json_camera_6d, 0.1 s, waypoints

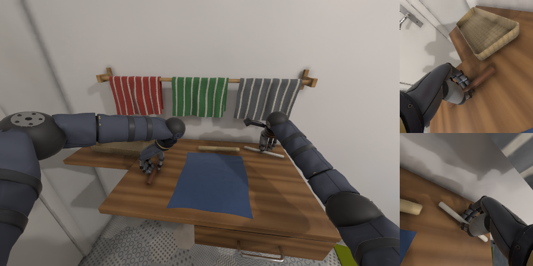R 301 81 719, 0 88 47, 35 -44 83, 8, tips 16 35 124, 21 58 126, 4 57 125, -13 53 122, -27 53 109. L -183 141 608, 0 88 47, 98 8 -16, 13, tips 16 -32 124, 20 -61 126, 4 -60 125, -13 -57 122, -28 -58 110. Base. Head 5 28. Camera 1226, 0 -88 -47
{"right": {"position": [0.301, 0.081, 0.719], "rotation": [-0.938, -0.163, 0.306, 0.347, -0.441, 0.828], "gripper": 0.008, "thumb": [0.016, 0.035, 0.124], "index": [0.021, 0.058, 0.126], "middle": [0.004, 0.057, 0.125], "ring": [-0.013, 0.053, 0.122], "little": [-0.027, 0.053, 0.109]}, "left": {"position": [-0.183, 0.141, 0.608], "rotation": [0.180, -0.461, 0.869, 0.984, 0.084, -0.159], "gripper": 0.013, "thumb": [0.016, -0.032, 0.124], "index": [0.020, -0.061, 0.126], "middle": [0.004, -0.060, 0.125], "ring": [-0.013, -0.057, 0.122], "little": [-0.028, -0.058, 0.110]}, "base": [0.000, 0.000, 0.000], "head": [0.088, 0.489]}

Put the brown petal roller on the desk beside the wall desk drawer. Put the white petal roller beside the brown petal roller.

{"right": {"position": [0.301, 0.081, 0.719], "rotation": [-0.938, -0.163, 0.305, 0.346, -0.440, 0.829], "gripper": 0.000, "thumb": [0.015, 0.051, 0.118], "index": [0.020, 0.046, 0.122], "middle": [0.004, 0.053, 0.124], "ring": [-0.013, 0.052, 0.121], "little": [-0.028, 0.054, 0.109]}, "left": {"position": [-0.183, 0.140, 0.607], "rotation": [0.186, -0.457, 0.870, 0.983, 0.090, -0.162], "gripper": 0.000, "thumb": [0.016, -0.049, 0.119], "index": [0.020, -0.051, 0.122], "middle": [0.004, -0.056, 0.124], "ring": [-0.012, -0.054, 0.121], "little": [-0.028, -0.058, 0.110]}, "base": [0.000, 0.000, 0.000], "head": [0.081, 0.495]}
